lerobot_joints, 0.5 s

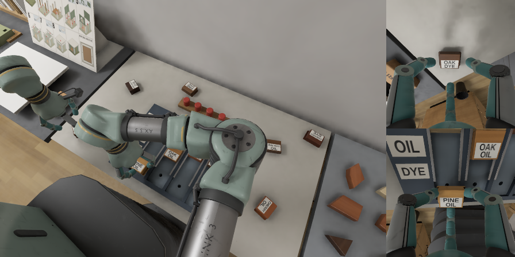R joints 86 -8 -97 109 -129 109 17, 298 108 63, 1 -8 -100, -41 -91 7, 46, tips 0 -34 147, 30 19 147, -20 12 145. L joints 99 91 -112 137 -129 98 -71, 274 406 63, 0 -1 -100, 4 -100 1, 67, tips 0 42 146, 36 -21 147, -36 -21 147. Torso joints 389. Base. Camera 253 -149 655, 37 28 -88, 58 -81 -2
{"right_j1.pos": 86.1, "right_j2.pos": -8.0, "right_j3.pos": -96.8, "right_j4.pos": 109.3, "right_j5.pos": -129.0, "right_j6.pos": 108.7, "right_j7.pos": 17.1, "right_grip.pos": 32, "right_thumb_x.pos": 0.0, "right_thumb_y.pos": -33.5, "right_thumb_z.pos": 146.9, "right_index_x.pos": 30.1, "right_index_y.pos": 18.8, "right_index_z.pos": 146.7, "right_middle_x.pos": -19.9, "right_middle_y.pos": 12.1, "right_middle_z.pos": 144.7, "left_j1.pos": 99.3, "left_j2.pos": 91.2, "left_j3.pos": -111.7, "left_j4.pos": 137.3, "left_j5.pos": -129.2, "left_j6.pos": 97.8, "left_j7.pos": -71.1, "left_grip.pos": 47, "left_thumb_x.pos": 0.0, "left_thumb_y.pos": 41.8, "left_thumb_z.pos": 146.4, "left_index_x.pos": 35.8, "left_index_y.pos": -20.7, "left_index_z.pos": 146.6, "left_middle_x.pos": -35.6, "left_middle_y.pos": -21.0, "left_middle_z.pos": 146.7, "t1.pos": 389.4, "forward.pos": 0.0, "left.pos": 0.0, "turn_left.pos": 0.0}

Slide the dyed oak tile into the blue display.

{"right_j1.pos": 85.1, "right_j2.pos": -8.6, "right_j3.pos": -97.0, "right_j4.pos": 109.1, "right_j5.pos": -130.1, "right_j6.pos": 108.6, "right_j7.pos": 17.4, "right_grip.pos": 21, "right_thumb_x.pos": 0.0, "right_thumb_y.pos": -20.6, "right_thumb_z.pos": 143.3, "right_index_x.pos": 17.0, "right_index_y.pos": 4.7, "right_index_z.pos": 141.5, "right_middle_x.pos": -15.8, "right_middle_y.pos": 9.1, "right_middle_z.pos": 143.1, "left_j1.pos": 98.7, "left_j2.pos": 91.8, "left_j3.pos": -112.2, "left_j4.pos": 136.8, "left_j5.pos": -129.9, "left_j6.pos": 97.2, "left_j7.pos": -71.7, "left_grip.pos": 47, "left_thumb_x.pos": 0.0, "left_thumb_y.pos": 41.7, "left_thumb_z.pos": 146.4, "left_index_x.pos": 35.9, "left_index_y.pos": -20.7, "left_index_z.pos": 147.0, "left_middle_x.pos": -35.8, "left_middle_y.pos": -20.3, "left_middle_z.pos": 146.1, "t1.pos": 389.4, "forward.pos": 0.0, "left.pos": 0.0, "turn_left.pos": 0.0}
